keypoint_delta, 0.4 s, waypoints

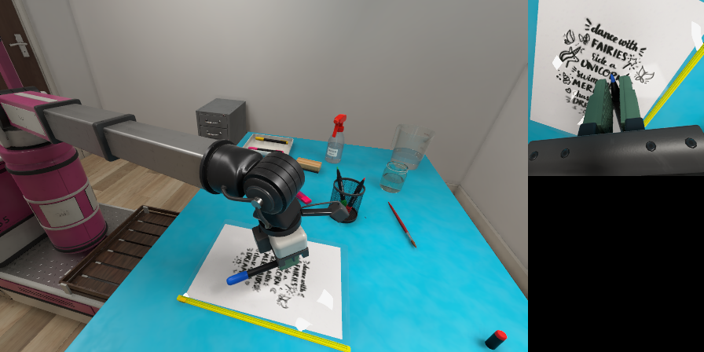R 55 373 314, 19 98 10, 32 4 -95, 12. Camera 453, 2 53 85, 100 -3 0

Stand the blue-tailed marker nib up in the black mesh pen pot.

R486427513585453541582454565
